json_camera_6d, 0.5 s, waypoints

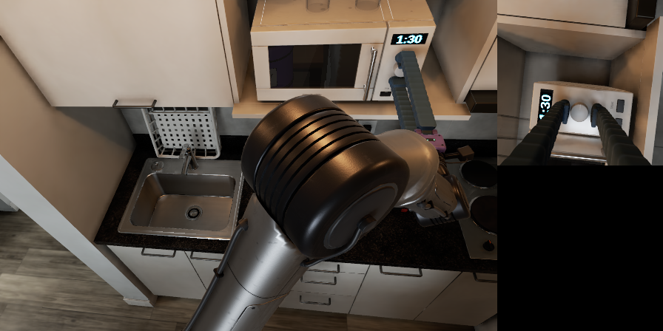R 410 -249 890, 12 -77 62, 9 63 77, 48. Camera 1273, -10 -63 -77
{"arm": {"position": [0.410, -0.249, 0.890], "rotation": [0.988, 0.036, -0.147, 0.091, 0.633, 0.769], "gripper": 0.048}}

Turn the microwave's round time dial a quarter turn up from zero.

{"arm": {"position": [0.411, -0.243, 0.885], "rotation": [0.987, 0.043, -0.156, 0.091, 0.652, 0.753], "gripper": 0.079}}
